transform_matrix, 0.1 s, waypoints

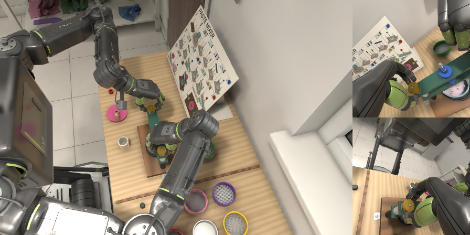R 424 -93 163, -3 3 -100, -86 51 4, 26, tips 15 26 124, 24 67 125, 7 67 126, -10 40 66, -22 39 59. L 423 77 163, 4 -1 -100, -100 -1 -4, 28, tips 15 -25 124, 24 -68 125, 6 -68 125, -10 -40 66, -21 -40 60. Base. Camera 366 -435 916, 15 51 -85, 97 -26 2
right matrix: -0.509 -0.860 -0.034 0.424 -0.861 0.509 0.026 -0.093 -0.005 0.043 -0.999 0.163; gripper: 0.026; thumb: 0.015 0.026 0.124; index: 0.024 0.067 0.125; middle: 0.007 0.067 0.126; ring: -0.010 0.040 0.066; little: -0.022 0.039 0.059
left matrix: 0.009 -0.999 0.035 0.423 -1.000 -0.009 -0.009 0.077 0.009 -0.035 -0.999 0.163; gripper: 0.028; thumb: 0.015 -0.025 0.124; index: 0.024 -0.068 0.125; middle: 0.006 -0.068 0.125; ring: -0.010 -0.040 0.066; little: -0.021 -0.040 0.060
base: 0.000 0.000 0.000

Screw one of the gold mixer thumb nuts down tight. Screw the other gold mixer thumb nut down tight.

right matrix: -0.509 -0.860 -0.035 0.423 -0.861 0.509 0.018 -0.093 0.003 0.039 -0.999 0.163; gripper: 0.022; thumb: 0.015 0.032 0.123; index: 0.024 0.066 0.125; middle: 0.006 0.065 0.125; ring: -0.010 0.041 0.065; little: -0.021 0.039 0.059
left matrix: 0.018 -0.999 0.034 0.423 -1.000 -0.018 0.000 0.077 0.001 -0.034 -0.999 0.161; gripper: 0.024; thumb: 0.015 -0.028 0.124; index: 0.024 -0.063 0.125; middle: 0.006 -0.063 0.125; ring: -0.010 -0.039 0.065; little: -0.022 -0.039 0.059
